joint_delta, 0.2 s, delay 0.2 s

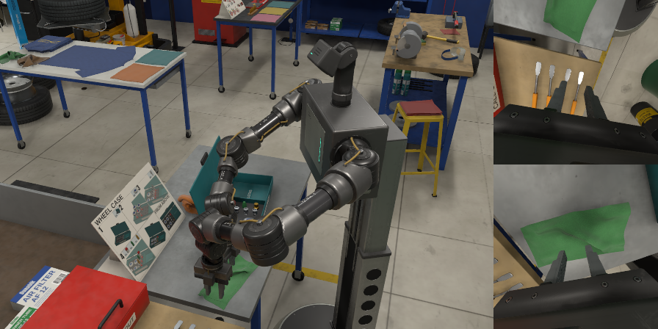R joints 67 -15 -102 59 -73 -16 23, 451 80 916, 0 0 -100, -64 -77 0, 36. L joints 84 37 -105 95 -72 -7 30, 517 286 1013, 0 0 -100, -88 47 0, 34. Torso joints 932. Base. Camera 557 1325 2168, -12 -83 -54, -99 15 -2

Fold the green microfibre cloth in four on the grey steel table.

R487492488470519501478500 L500500500499500500500500 B500500500
